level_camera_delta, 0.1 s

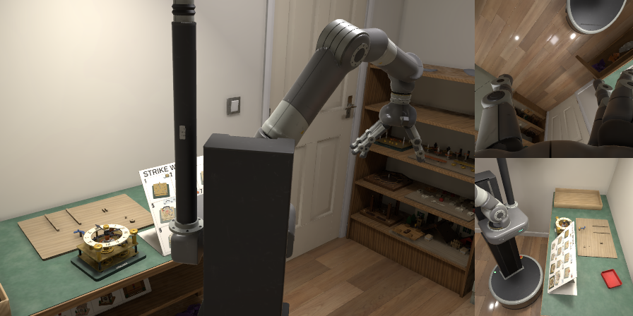R 522 482 1376, 0 100 0, -99 0 15, 152, tips 0 -93 176, 30 122 159, 0 90 178, -30 122 159. Base. Camera 842, 1 35 94, 100 -3 0

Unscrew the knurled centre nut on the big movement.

R500500500500500500500t500500500i500503497r500503497 B500500574
